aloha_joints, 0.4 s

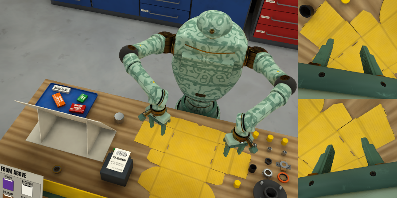R joints 125 28 -110 79 -100 100 -135, 586 -162 158, 5 3 -100, -48 -88 -5, 56. L joints 122 26 -111 67 -98 100 -146, 622 188 154, 4 -5 -100, 46 -89 6, 55. Torso joints 253. Base. Camera 1459 7 1359, -65 -16 -75, -25 97 1
[2.137, 0.446, -1.941, 1.174, -1.719, 1.750, -2.550, 0.50, 2.174, 0.482, -1.912, 1.386, -1.746, 1.738, -2.348, 0.51, 0.253, 0.000, 0.000, 0.000]

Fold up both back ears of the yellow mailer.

[1.966, 0.398, -1.912, 1.054, -1.729, 1.560, -2.658, 0.38, 2.015, 0.516, -1.907, 1.369, -1.810, 1.528, -2.279, 0.39, 0.253, 0.000, 0.000, 0.000]
